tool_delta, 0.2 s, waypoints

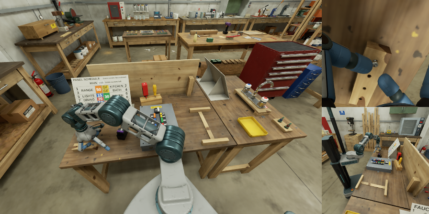R -435 707 414, 1 100 0, -37 0 -93, 18, tips 0 -18 128, 124 0 138, 0 18 127, -124 0 138. Base. Head -38 43. Camera 754, 0 68 73, 100 0 0

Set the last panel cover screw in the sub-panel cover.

R496505515500499500499t500500500i499500500m500501499r500500500
